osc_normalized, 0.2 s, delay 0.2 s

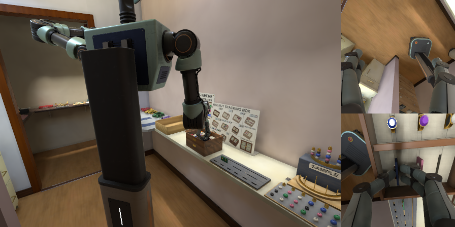R 434 -264 104, 3 -2 -100, 73 -68 4, 7, tips 0 -13 145, 12 11 146, -12 12 145. L 385 489 612, 0 0 -100, 0 -100 0, 126, tips 0 75 145, 12 -74 147, -12 -74 147. Base. Camera -590 -383 569, 91 31 -26, 31 -95 -5

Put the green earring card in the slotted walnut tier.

[-0.006, -0.008, 0.070, 0.000, 0.000, 0.000, 0.81, 0.000, 0.000, 0.000, 0.000, 0.000, 0.000, 0.000, 0.004, 0.006, 0.000, 0.000, 0.000, 0.000, 0.000, 0.000, -1.00, 0.000, 0.000, 0.000, 0.000, 0.000, 0.000, 0.000, 0.000, 0.000, 0.000, 0.000, 0.000]
